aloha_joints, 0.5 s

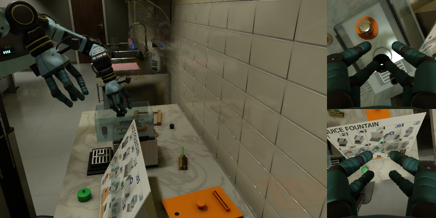R joints 91 78 -82 128 -102 75 -49, 475 -271 1208, 46 8 -89, 17 -98 0, 25, tips 19 -21 131, 19 20 131, -19 21 131, -19 -21 131. L joints 55 39 -75 110 -137 79 -32, 489 101 1020, 37 -6 -93, -18 -98 0, 30, tips 19 23 131, 19 -23 131, -19 -12 133, -19 14 133. Torso joints 872. Base. Camera 781 -868 1423, -11 92 -38, 99 12 -1
[0.960, 0.679, -1.317, 1.913, -2.385, 1.382, -0.550, 0.27, 0.019, 0.023, 0.131, 0.019, -0.023, 0.131, -0.019, -0.012, 0.133, -0.019, 0.014, 0.133, 1.589, 1.365, -1.436, 2.225, -1.789, 1.316, -0.857, 0.23, 0.019, -0.021, 0.131, 0.019, 0.020, 0.131, -0.019, 0.021, 0.131, -0.019, -0.021, 0.131, 0.872, 0.000, 0.000, 0.000]

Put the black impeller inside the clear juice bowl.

[0.898, 0.652, -1.370, 1.826, -2.466, 1.263, -0.575, 0.27, 0.019, 0.023, 0.131, 0.019, -0.023, 0.131, -0.019, 0.002, 0.127, -0.019, 0.000, 0.128, 1.588, 1.365, -1.436, 2.225, -1.788, 1.315, -0.858, 0.23, 0.019, -0.021, 0.131, 0.019, 0.021, 0.131, -0.019, 0.021, 0.131, -0.019, -0.022, 0.131, 0.872, 0.000, 0.000, 0.000]
